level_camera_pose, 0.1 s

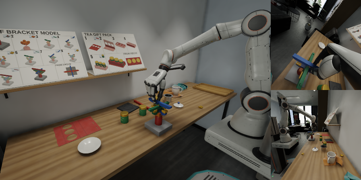R 129 342 761, 2 100 -2, -80 1 -59, 2, tips 21 48 176, 23 80 178, 9 64 89, -14 61 80, -31 59 72. Base. Camera 536, 0 34 94, 100 1 0
R532586440502600498420501441002t500500500i500500500m500500500r500500500l500500500 B500500500

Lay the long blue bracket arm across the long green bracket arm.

R532587440502600498420501441000t502518495i503483494m500499500l501500501
